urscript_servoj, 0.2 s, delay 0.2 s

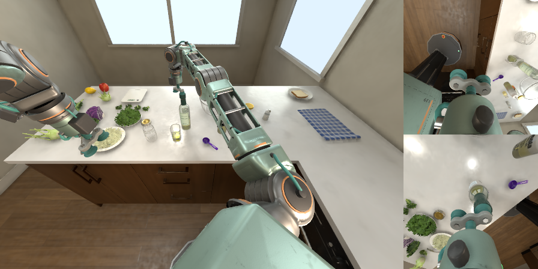R joints 112 22 -12 24 -43 -85 -83, 695 -464 1173, -1 0 -100, -98 -20 1, 0. L joints 144 4 66 89 57 -56 38, 462 -26 1290, -4 -15 -99, 55 -83 11, 40. Torso joints 761. Camera 107 -57 1563, 49 -49 -72, -71 -71 0
servoj([1.9513, 0.3758, -0.2097, 0.4159, -0.7552, -1.4906, -1.4415]) # right
rq_move(255) # right
servoj([2.5138, 0.0733, 1.1472, 1.5612, 0.9934, -0.9840, 0.6560]) # left
rq_move(0) # left
set_torso([0.761])

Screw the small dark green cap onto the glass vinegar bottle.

servoj([1.9473, 0.3796, -0.2285, 0.4391, -0.7253, -1.4313, -1.3410]) # right
servoj([2.5111, 0.0659, 1.1418, 1.5501, 0.9927, -0.9882, 0.6509]) # left
